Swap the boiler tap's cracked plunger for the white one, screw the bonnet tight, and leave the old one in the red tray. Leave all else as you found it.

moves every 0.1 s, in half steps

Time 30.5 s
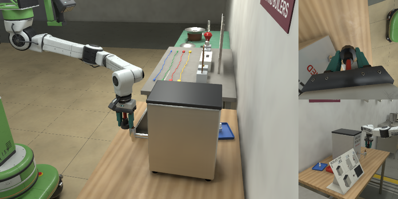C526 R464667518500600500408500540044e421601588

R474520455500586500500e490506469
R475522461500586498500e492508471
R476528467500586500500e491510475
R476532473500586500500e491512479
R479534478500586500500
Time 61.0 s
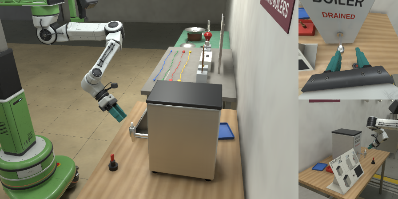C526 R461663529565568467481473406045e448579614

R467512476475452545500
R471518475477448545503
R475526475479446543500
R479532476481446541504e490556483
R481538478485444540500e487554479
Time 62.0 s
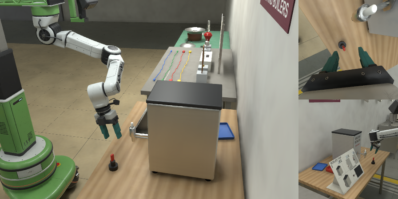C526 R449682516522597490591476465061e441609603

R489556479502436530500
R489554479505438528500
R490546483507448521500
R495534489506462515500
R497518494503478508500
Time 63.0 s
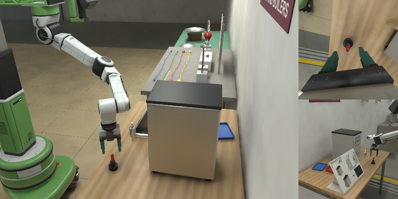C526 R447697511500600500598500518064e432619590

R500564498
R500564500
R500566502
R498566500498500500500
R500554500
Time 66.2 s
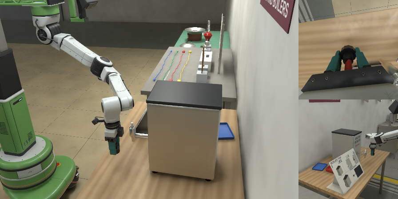C526 R452692508500600500511500599044e431617586

R523454519500414500500
R528452527500414500500e522486530
R530452532500414500500e522486533
R531452538502412500500e521488536
R534452544500412502500e519494542
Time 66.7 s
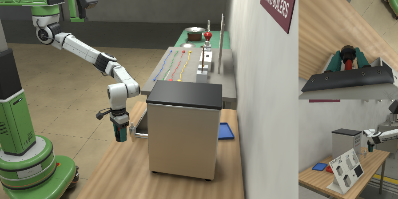C526 R459679515500600500436500577044e436614595

R536452550500414502500e520492546
R539452556500414500500
R539452556502416500500
R534460550502428500500
R525470539500446500500
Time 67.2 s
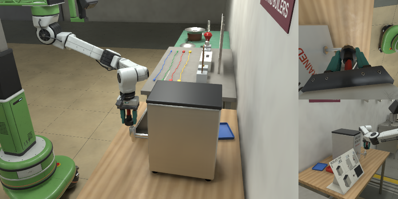C526 R469667529500600500401500511044e441613607

R513484523500470500500
R505494507
hold
hold
hold
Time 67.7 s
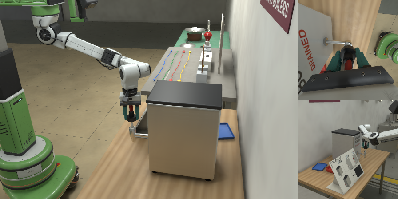C526 R471665532500600500400500498044e441613609

R500504500
R500508500
R500512500
R500512498
R500510498e500498500
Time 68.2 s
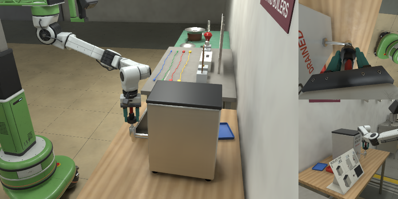C526 R471667532500600500400500498044e441614609

R500510500
R500510502
R500512500
R500510500
R498510500
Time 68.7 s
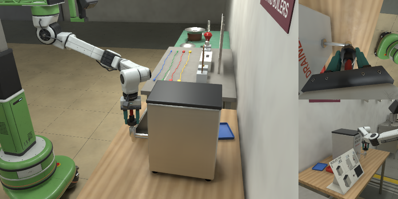C526 R471670532500600500400500498044e440615609

R500510500
R500510500
R500510500
R498512500
R498512500
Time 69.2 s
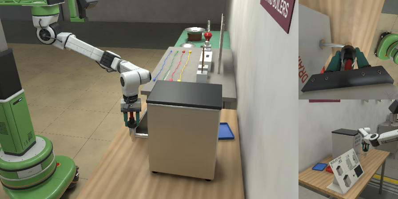C526 R471674532500600500400500498044e440616609

R500510500
R500510500
R500510500
R500510500
R500510500
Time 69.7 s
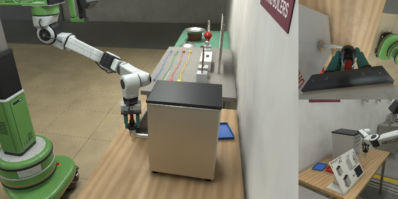C526 R471677532500600500400500498044e439618608

R500510500
R500506500
R500498500
hold
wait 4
R498500498500514500500
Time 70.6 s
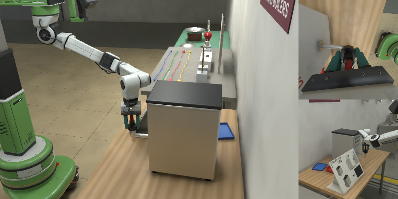C526 R471677532500600500400500499044e439618608

R498500498500534500500
R498500498500554500500
R498500500500572500500
R498500500500594500500e506488501
R498500500500610500500
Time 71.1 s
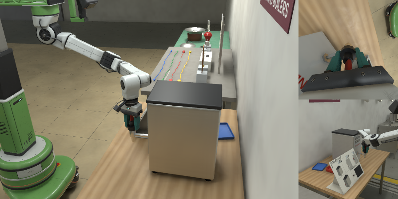C526 R471677532500600500420500560044e440616608

R498500498500616500500e506484503
R498500498500618500500
R498500498500618500500
R496500500500618500500e506486503
R496500500500618500500
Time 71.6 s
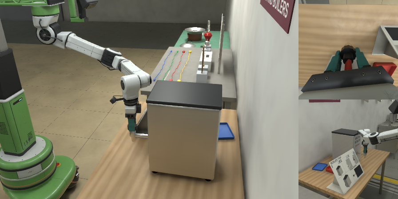C526 R471677532500600500516500599044e441613609

R496500500500618500500
R496500500500618500500e504488501
R496500500500618500500
R496500500500618500500
R496500500500616500500e504488501
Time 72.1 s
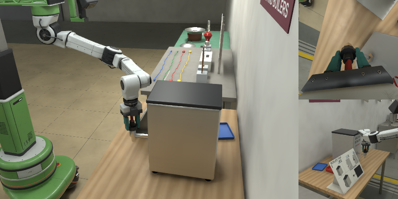C526 R471677531500600500595500532044e442610609

R498500502500616500500
R498500502500618500500
R498500502500618500500e504490501
R498500502500610500510
R498500502500572500500
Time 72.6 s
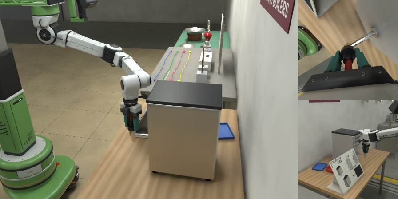C526 R471677532500600500576500435044e443607609

R498500502500524500500
R500500502500462500500
R500500500500410500500e498504502
R500500500500386500500
R500498500500384500500
